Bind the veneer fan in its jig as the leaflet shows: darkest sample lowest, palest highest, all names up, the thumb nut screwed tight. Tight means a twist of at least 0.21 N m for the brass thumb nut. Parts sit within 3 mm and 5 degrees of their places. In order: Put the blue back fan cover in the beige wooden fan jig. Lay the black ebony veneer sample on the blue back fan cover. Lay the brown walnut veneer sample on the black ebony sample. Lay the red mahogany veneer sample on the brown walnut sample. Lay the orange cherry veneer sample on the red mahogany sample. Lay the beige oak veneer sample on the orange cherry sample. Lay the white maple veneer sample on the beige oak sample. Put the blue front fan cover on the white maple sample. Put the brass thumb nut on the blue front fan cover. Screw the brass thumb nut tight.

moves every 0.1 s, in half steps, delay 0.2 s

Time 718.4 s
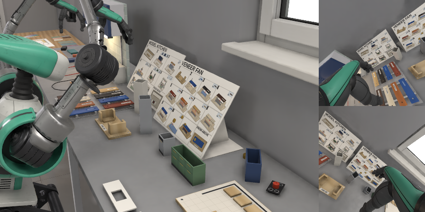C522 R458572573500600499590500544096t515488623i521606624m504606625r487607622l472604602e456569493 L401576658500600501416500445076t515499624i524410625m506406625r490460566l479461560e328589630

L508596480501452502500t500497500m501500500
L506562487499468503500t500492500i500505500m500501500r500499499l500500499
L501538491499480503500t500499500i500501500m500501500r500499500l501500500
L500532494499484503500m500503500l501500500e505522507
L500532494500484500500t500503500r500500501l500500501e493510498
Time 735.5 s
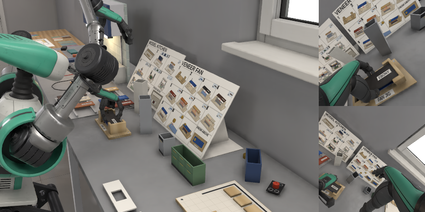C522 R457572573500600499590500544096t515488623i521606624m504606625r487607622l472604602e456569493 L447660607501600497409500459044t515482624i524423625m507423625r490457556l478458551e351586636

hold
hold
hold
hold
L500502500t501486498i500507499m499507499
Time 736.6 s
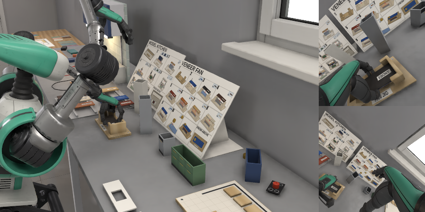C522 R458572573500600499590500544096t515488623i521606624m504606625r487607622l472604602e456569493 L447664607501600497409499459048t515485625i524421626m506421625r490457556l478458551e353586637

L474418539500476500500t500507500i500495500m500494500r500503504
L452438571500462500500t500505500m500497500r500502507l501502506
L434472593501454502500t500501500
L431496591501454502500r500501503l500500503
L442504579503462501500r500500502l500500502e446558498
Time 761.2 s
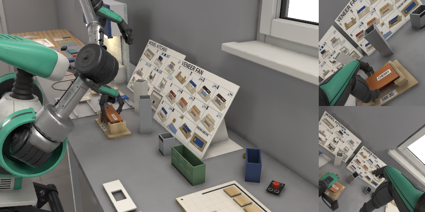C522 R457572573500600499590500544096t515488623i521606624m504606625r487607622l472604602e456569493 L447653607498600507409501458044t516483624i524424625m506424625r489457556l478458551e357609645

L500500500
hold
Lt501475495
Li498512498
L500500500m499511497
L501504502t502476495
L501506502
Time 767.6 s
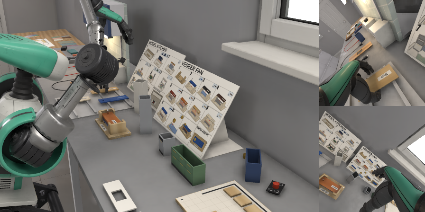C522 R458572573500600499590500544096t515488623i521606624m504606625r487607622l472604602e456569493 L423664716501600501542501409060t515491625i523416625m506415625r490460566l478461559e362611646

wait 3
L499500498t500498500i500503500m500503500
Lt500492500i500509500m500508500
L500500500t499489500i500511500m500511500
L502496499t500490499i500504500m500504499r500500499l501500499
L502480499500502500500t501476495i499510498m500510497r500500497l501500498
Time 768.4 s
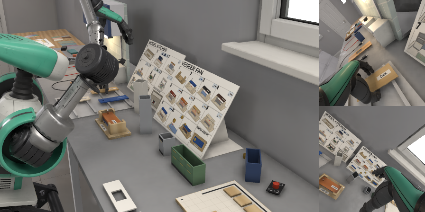C522 R458572573500600499590500544096t515488623i521606624m504606625r487607622l472604602e456569493 L423666716501600501542501409055t516489625i523419625m506418625r490460566l478461559e362611646

L500456496500506500500t504461488i498518496m499517495l501500497
L502428482500518500500t504460486i498522495m499520494r500500497
L509412460501532502500t504459485i498524494m499523493r500500497l501500498
L517430425501542502500l501500498
L525462393501548502500t503462487i499523495m500521494r500500497l500500498
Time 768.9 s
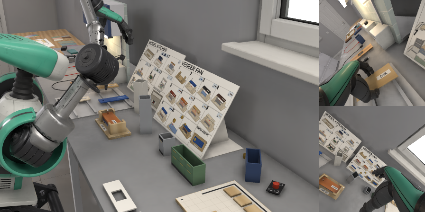C522 R458572573500600499590501544096t515488623i521606624m504606625r487607622l472604602e456569493 L424660716501600501540501408044t515482624i523423625m506423625r490460563l479461557e360610646

L526488373500552504500t503466489i499519496m500518495l500500498
L526496369500552504500t502471492i499516497m500515496r500499497l500500498
L528498366500552504500t502476494i498513498m499512497l500499498
L528498366499552503500t501480496i499511499m499510498r500499498l500499498
L528498366497552503500t501483497i499509499m499509498r500499498
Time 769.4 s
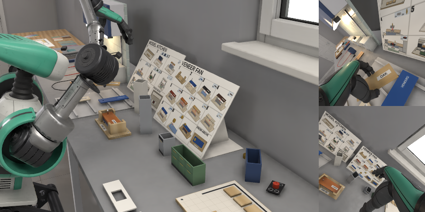C522 R458572573500600499590501544096t515488623i521606624m504606625r487607622l472604602e456569493 L429648690499600503498503400044t515483624i524424625m507423625r490460559l479460554e346612644

L528500368497552503500i499510498l500499499
L528500368497552503500t501482497r500499499l500499499
L528500366497552503500t502476495i499513498m500512497r499498499e508498504
L528498366500552504500t503470492i499515497m500514496
L528500366500552504500t503468491i499516497m500515496
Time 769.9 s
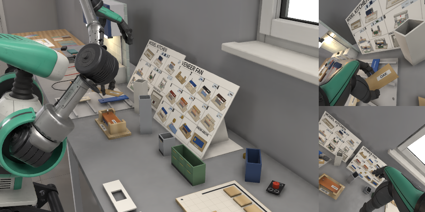C522 R458572573500600499590500544096t515488623i521606624m504606625r487607622l472604602e456569493 L436647657498600505455503411045t515484624i523424625m506424625r490459557l478459552e342613644

L528498368499550503500
L526500369497550503500m499514496
L524504374497548503500t502470492i499515497
L522512387497542503500t502472493m499513496e545470501
L516526422498528501500t502474494i499514497e537488501
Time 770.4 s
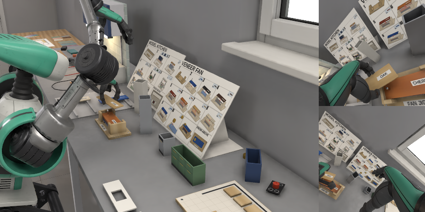C522 R458572573500600499590500544096t515488623i521606624m504606625r487607622l472604602e456569493 L443647625498600507421502439044t515483624i524424625m506424625r490457556l478458551e348608644

L508534459498516501500t502476495i499513498m500512497
L503526484t502477495i499512498m500511497
Lm500510497
Lt502478495i499511498
Lt502477495
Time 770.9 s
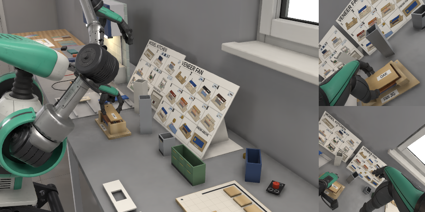C522 R458572573500600499590500544096t515488623i521606624m504606625r487607622l472604602e456569493 L447652608497600508409501458044t515483624i524424625m506424625r490457556l478458551e356604644

Lt502476495i498513498m499512497
Lt502473493i498514497m499513496
Lt502472493
Li499515497m500513496
Lt502471493
L500500500m500514496
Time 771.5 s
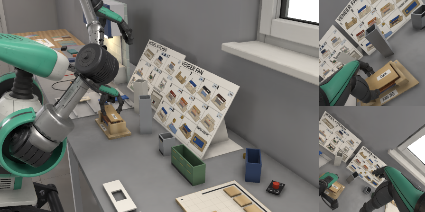C522 R458572573500600499590500544096t515488623i521606624m504606625r487607622l472604602e456569493 L447652608498600507409501458044t516483624i523424625m506424625r490457556l478458551e356604644

L500504500497500499500
L500506500m500513496
L499508498500500500500t502472493i499514497
L499508498503500501500
L499510498t502473494m499512497
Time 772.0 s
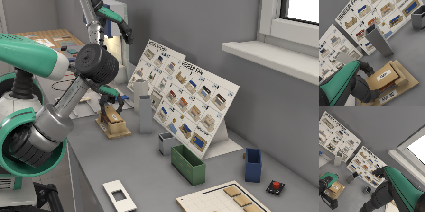C522 R458572573500600499590500544096t515488623i521606624m504606625r487607622l472604602e456569493 L447653608498600506409501458044t516483624i523424625m506424625r490457556l478458551e355605644

L500508500500500500500
hold
hold
Lt502474494i499513498
hold
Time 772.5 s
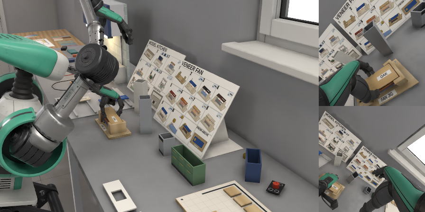C522 R458572573500600499590500544096t515488623i521606624m504606625r487607622l472604602e456569493 L447655608498600507409501458044t516483624i524424625m506424625r490457556l478458551e356605645

hold
L498504501490500495500
L498510501482500492500
L499516503483500494500
L498516501490500495500
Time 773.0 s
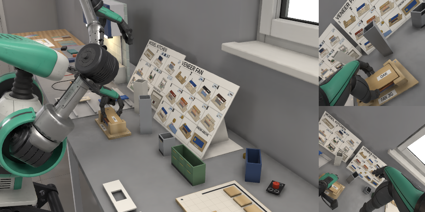C522 R458572573500600499590500544096t515488623i521606624m504606625r487607622l472604602e456569493 L447655608498600506409501458044t516483624i524424626m506424625r490457556l478458551e355606645

L500510500
L499504498
hold
hold
L500500500
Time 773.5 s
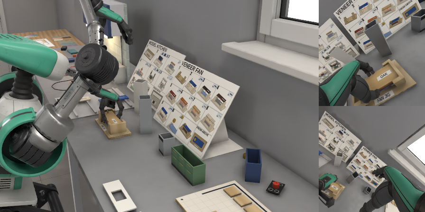C522 R458572573500600499590500544096t515488623i521606624m504606625r487607622l472604602e456569493 L447658608503600496409501458044t516483624i524424626m506424625r490457556l478458551e351610645

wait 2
L500502500t501487498i499507499m500506499
Lt500499500i500501500m500501500
L500500500t500501500i500499500m500499500
L500494500t500501500i500498500m500498500
L498476501501496502500t500501500i500498500m500498500
L494456507500490500500t500502500i500497500m500497500
L476446532500474500500t500507500i500493500m500493500r500501504l501502502
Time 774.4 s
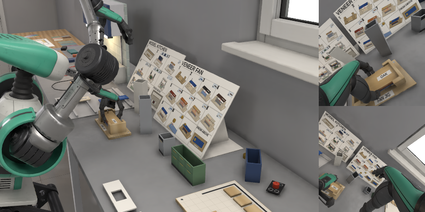C522 R458572573500600499590500544096t515488623i521606624m504606625r487607622l472604602e456569493 L447658608502600496409500458048t516486625i524423626m506422625r490457556l478458551e351610645

L451452565501458502500t500506500m500494500l501503503
L431470589501444502500t500504500r500502507l501502505
L418492602501438502500
L415504610503436503500t500499500r500499503l500500503
L415508610503436503500r500500502
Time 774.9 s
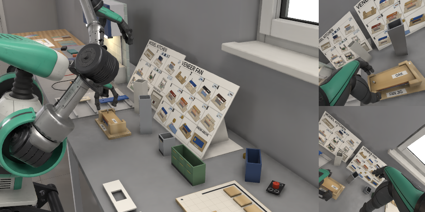C522 R458572573500600499590500544096t515488623i521606624m504606625r487607622l472604602e456569493 L439648619503600497424500435061t516492625i524415626m506415625r490459560l479461554e343612644

L417508609503434503500r500500502l500500502
L415508610501434504500r500501503e454544479
L415506612501434504500r500500502l501500502
L414508613501436504500r500501501
L415506612503436503500
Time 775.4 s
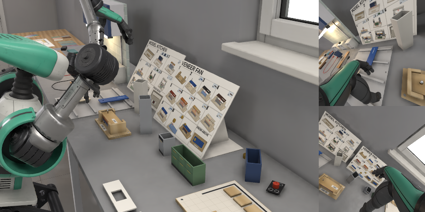C522 R458572573500600499590500544096t515488623i521606624m504606625r487607622l472604602e456569493 L417649646504600499470500405061t516491625i524415626m506415625r490459565l478461558e328628639

L415510610503436503500
L424524600503438503500
L436542585503444503500e489500493
L458552554501460504500
L479550525503476503500
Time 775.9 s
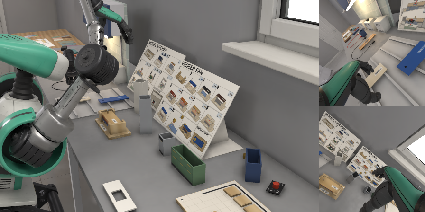C522 R457572573500600499590500544096t515488623i521606624m504606625r487607622l472604602e456569493 L398651671503600500519499402061t516491625i524415626m506415625r490460566l479461559e322634635

L493532505503490501500
hold
hold
L502500499
hold
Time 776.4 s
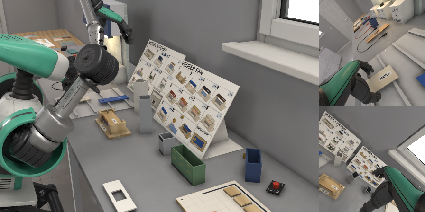C522 R458572573500600499590500544096t515488623i521606624m504606625r487607622l472604602e456569493 L391662680502600501542501409061t516491625i524415626m506415625r490460566l479461559e321634634

hold
hold
L498514501
L497526503501500502500
L497524503
hold
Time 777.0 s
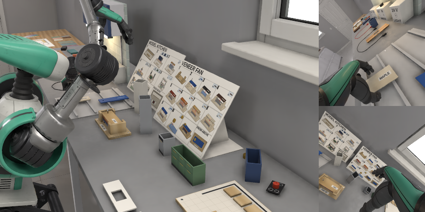C522 R458572573500600499590500544096t515488623i521606624m504606625r487607622l472604602e456569493 L391663680502600502542501409061t516491625i524415626m506415625r490460566l479461559e321634634

hold
hold
hold
Lt499495500i500505500m500506500
L500502500t499489500i500511500m500511500
Lt500489500i500511500m500511500
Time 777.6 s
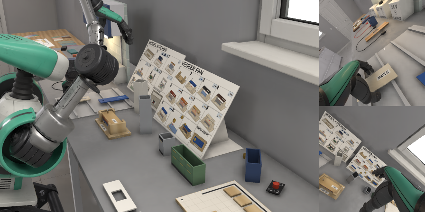C522 R458572573500600499590500544096t515488623i521606624m504606625r487607622l472604602e456569493 L391666680501600502542502409061t516491625i524415626m506415625r490460566l479461559e320634633

L499498498t501490499i499504499m500505499r500500499l500500499
L499480498500502500500t502474494i499510498m499510497r500500497l500500498
L501458497500506500500t504459487i498518496m499518494l501500497
L509430490501520502500t504459485i498521495m499520493r500500497
L521414475501534502500t504458484i498524494m500523492r500500497l501499497
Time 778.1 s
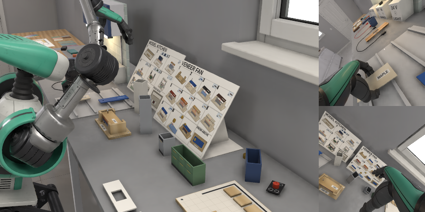C522 R458572573500600499590500544096t515488623i521606624m504606625r487607622l472604602e456569493 L391664680501600502541501409045t515482624i524422625m506423625r490460564l479461558e320634633

L542428446501548502500t503460486i498523495r500500497
L562456420501554502500t502463488i499521496m500521494r500500497l500500498
L573482403500558504500t502468490i499518497m499518495r500500497l500500498
L578492399500558504500t502473493i499514498m499514496l500500498e519474517
L577498397499558503500t502479495i499511498m499512497r500499497l500499498e523468517
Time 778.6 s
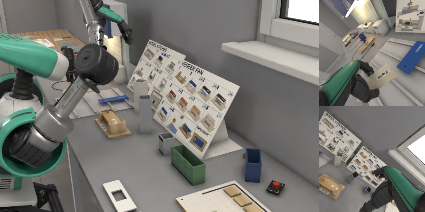C522 R457572573500600499590500544096t515488623i521606624m504606625r487607622l472604602e456569493 L400648668500600503508503400044t515482625i524423625m507423625r490460560l479461554e323633635

L577498397499558503500t501484497i499509499m499510498
L577498397499558503500t501486498i499508499m499509498l500499499
L577498397499558503500t501484497r500499499l500499499
L577498397499560503500t502477495i499511498m500512497
L579498396497560503500t503472493i499513497m500514496r500498499l500499499
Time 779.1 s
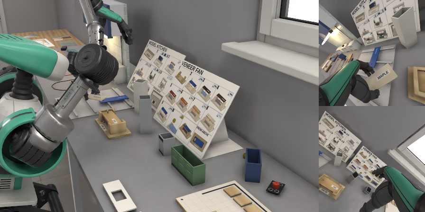C522 R457572573500600499590500544096t515488623i521606624m504606625r487607622l472604602e456569493 L420647643497600505458503409045t514484625i524423625m506423625r490459557l478459552e330625640

L579498396497558503500t503469492i498515497m500516495
L578498399498556501500t503467491i498515497
L572504405498552501500e570452506
L563514417498546501500t503468491
L543526444498532501500t503469492
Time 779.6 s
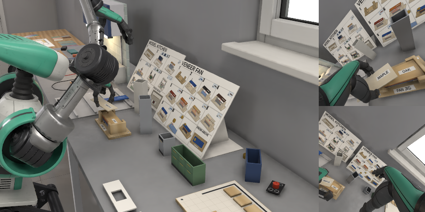C522 R458572573500600499590500544096t515488623i521606624m504606625r487607622l472604602e456569493 L439647618496600507419501441044t514483624i524424625m507424625r490458556l478458551e346609644

L524532472497518499500t503471493i499514498m499515496
L507524491t503472493i499513498m499514496
Lt503473493i499512498m499513496
Lt502475494
Li499511498m500512497
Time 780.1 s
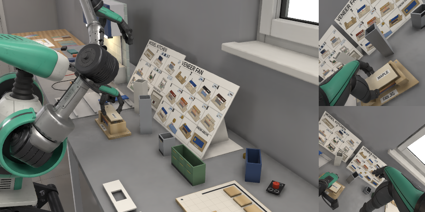C522 R458572573500600499590500544096t515488623i521606624m504606625r487607622l472604602e456569493 L447652608496600507409500458044t515483624i524424625m506424625r490458556l478458551e356604644

Lt502476495
hold
hold
L499504498503500501500
L500506496505502502500
L500508496507502502500t502474494i499512498m499513496
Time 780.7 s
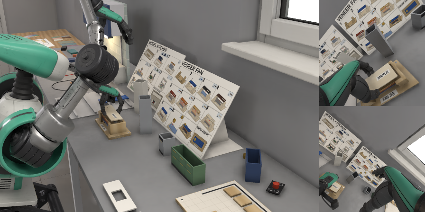C522 R458572573500600499590500544096t515488623i521606624m504606625r487607622l472604602e456569493 L447652608497600507409500458044t515483624i524424625m507424625r490458556l478458551e356605644

L501508497505500502500
L499510498503500501500t502473493i499513498
L500510500
L498508501
hold
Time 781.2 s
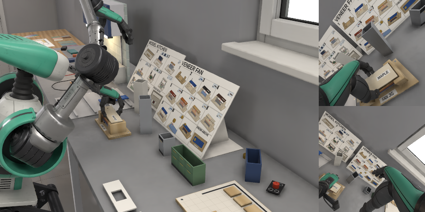C522 R458572573500600499590500544096t515488623i521606624m504606625r487607622l472604602e456569493 L447654607495599511409500459044t515483624i524424625m506424625r490458556l478458551e359604644

hold
hold
hold
L500502500492500496500
L498506501487500494500
L498510501486500492500
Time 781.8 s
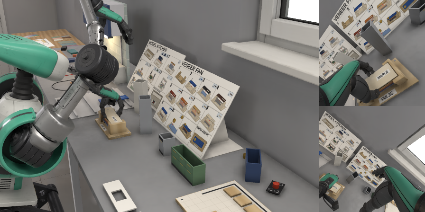C522 R458572573500600499590500544096t515488623i521606624m504606625r487607622l472604602e456569493 L447656607496599510409500459044t515483624i524423625m506424625r490458556l478458551e358604644

L498510501489500493500
hold
hold
hold
hold
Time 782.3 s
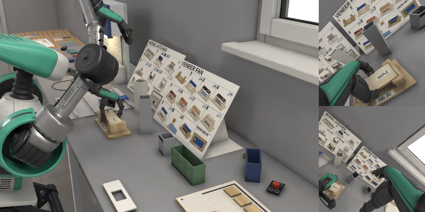C522 R458572573500600499590500544096t515488623i521606624m504606625r487607622l472604602e456569493 L447657607501600502409501459044t515483624i524423625m506424625r490458556l478458551e353608645

hold
L500502500t500486498i499507499m500507498
L500504500t499500500i500501500m500501500
L500502500t500501500i500499500m500499500
L500496500t500501500i500498500m500498500
L498478501498496501500t500501500i500497500m500498500
L498462507500490500500t500502500i500497500m500497500
L498452535500472500500t500508500i500493500m500493500r500500503l500501503
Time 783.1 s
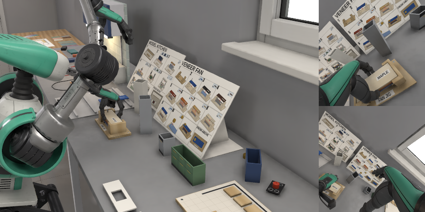C522 R458572573500600499590500544096t515488623i521606624m504606625r487607622l472604602e456569493 L447658607500600502409501459048t515485624i524422626m506422625r490458556l478458551e353608645

L494454566500456500500t500506500i500495500m500495500r500501504
L492472595500444500500r500503504l501502506
L489492610502438499500m500499500r500502505l500501504e490512502
L490506617502436499500r500500504l500500503e499518503
L488508619502436499500r500500504l500500502e501512502
